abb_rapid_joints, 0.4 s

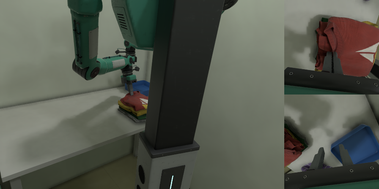R joints 49 8 -53 54 40 -87 -48, 693 -105 193, -2 -3 -100, 99 -15 -1, 38. L joints 28 0 -50 67 37 -88 -28, 498 -60 111, -21 -18 -96, -93 -28 25, 2. Torso joints 920. Base. Camera -621 319 603, 85 -35 -38, -34 -94 9
T_ROB_R: MoveAbsJ [48.8,8.0,-52.6,53.7,39.8,-87.3,-47.9], vmax, fine, tool0;
T_ROB_R: g_MoveTo 38.1;
T_ROB_L: MoveAbsJ [28.5,-0.1,-50.3,67.2,37.1,-87.7,-28.1], vmax, fine, tool0;
T_ROB_L: g_MoveTo 2.2;
Set_torso [920.2];
Set_base [0.0,0.0,0.0];

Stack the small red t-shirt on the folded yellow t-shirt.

T_ROB_L: MoveAbsJ [28.8,-0.3,-50.3,65.0,37.4,-86.5,-29.7], vmax, fine, tool0;
T_ROB_L: g_MoveTo 17.2;
